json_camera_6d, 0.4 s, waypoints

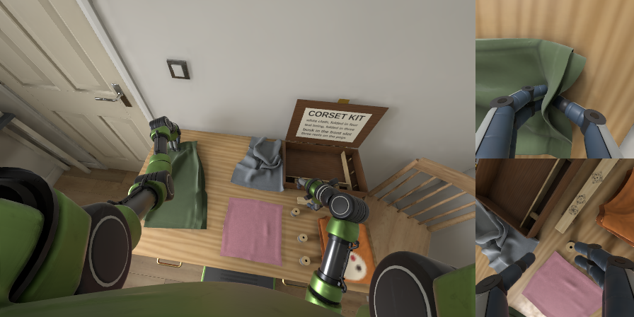R 272 145 731, 3 30 95, 53 80 -27, 60, tips 0 -39 145, 12 38 147, -12 38 147. L -339 -69 1044, 0 60 80, 7 -80 59, 1, tips 0 0 142, 12 -19 145, -12 -17 145. Base. Head 8 58. Camera 1669, 0 -53 -85
{"right": {"position": [0.272, 0.145, 0.731], "rotation": [0.845, -0.518, 0.131, 0.534, 0.802, -0.268], "gripper": 0.060, "thumb": [0.000, -0.039, 0.145], "index": [0.012, 0.038, 0.147], "middle": [-0.012, 0.038, 0.147]}, "left": {"position": [-0.339, -0.069, 1.044], "rotation": [-0.998, -0.054, 0.044, 0.069, -0.801, 0.594], "gripper": 0.001, "thumb": [0.000, 0.000, 0.142], "index": [0.012, -0.019, 0.145], "middle": [-0.012, -0.017, 0.145]}, "base": [0.000, 0.000, 0.000], "head": [0.141, 1.011]}

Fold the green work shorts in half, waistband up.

{"right": {"position": [0.272, 0.145, 0.731], "rotation": [0.845, -0.518, 0.131, 0.534, 0.802, -0.267], "gripper": 0.060, "thumb": [0.000, -0.040, 0.145], "index": [0.012, 0.038, 0.147], "middle": [-0.012, 0.038, 0.147]}, "left": {"position": [-0.339, -0.074, 0.999], "rotation": [-0.998, -0.057, 0.039, 0.069, -0.851, 0.521], "gripper": 0.000, "thumb": [0.000, -0.015, 0.132], "index": [0.012, -0.005, 0.140], "middle": [-0.012, -0.001, 0.139]}, "base": [0.000, 0.000, 0.000], "head": [0.138, 1.011]}
